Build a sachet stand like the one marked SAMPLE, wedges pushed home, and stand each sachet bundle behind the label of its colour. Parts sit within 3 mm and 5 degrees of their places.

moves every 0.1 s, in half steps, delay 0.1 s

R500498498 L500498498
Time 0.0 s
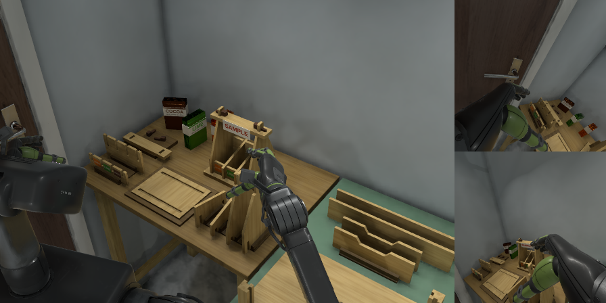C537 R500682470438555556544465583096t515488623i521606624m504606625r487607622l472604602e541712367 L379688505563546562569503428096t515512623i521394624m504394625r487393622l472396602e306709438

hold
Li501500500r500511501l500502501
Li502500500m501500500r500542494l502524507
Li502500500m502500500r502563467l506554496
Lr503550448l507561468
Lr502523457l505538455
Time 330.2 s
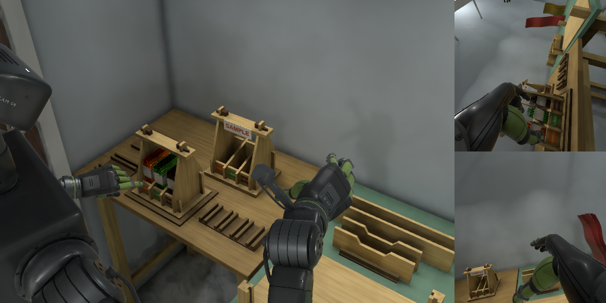C537 R529647423482555582584465542096t515488623i521606624m504606625r487607622l472604602e504677315 L421725509546564561414550512047t515496625i515411626m506456574r490460566l479461560e329702430

L498498502
hold
hold
L500500500
hold
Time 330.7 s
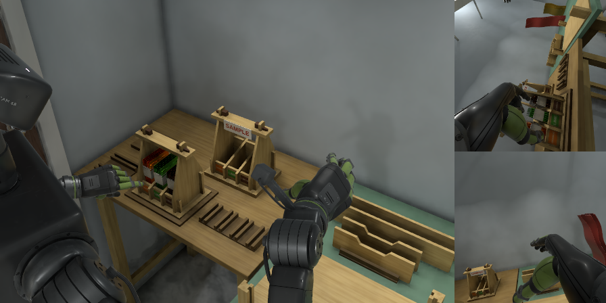C537 R529647423482555582584465542096t515488623i521606624m504606625r487607622l472604602e504677315 L421725509546564561414550512047t515496625i515411626m506456574r490460566l479461560e329702430

hold
hold
hold
hold
hold
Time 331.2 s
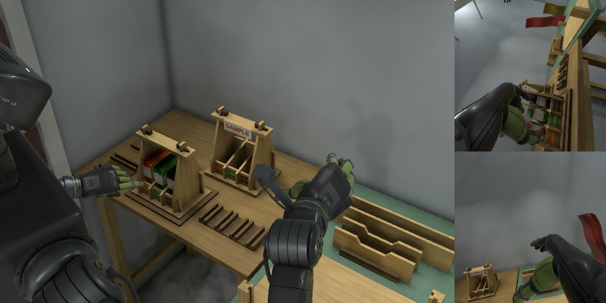C537 R529647423482555582584465542096t515488623i521606624m504606625r487607622l472604602e504677315 L421725509546564561414550513047t515496625i515411626m506456574r490460566l479461560e329702430

done
